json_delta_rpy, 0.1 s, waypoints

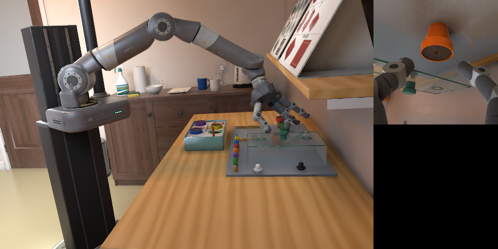R 664 455 88, 50 -27 -82, 44 90 -3, 61, tips 0 -43 176, 30 123 159, 0 41 178, -30 124 157. Base. Camera 1184 -564 422, -67 69 -26, 73 68 -9

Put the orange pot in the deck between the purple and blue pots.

{"arm": {"position": {"x": -0.9, "y": 0.5, "z": -16.7}, "index": {"index_x": 0.0, "index_y": 1.9, "index_z": -1.8}, "middle": {"middle_x": 0.0, "middle_y": 0.3, "middle_z": 0.0}, "ring": {"ring_x": 0.0, "ring_y": -0.1, "ring_z": 0.5}}}
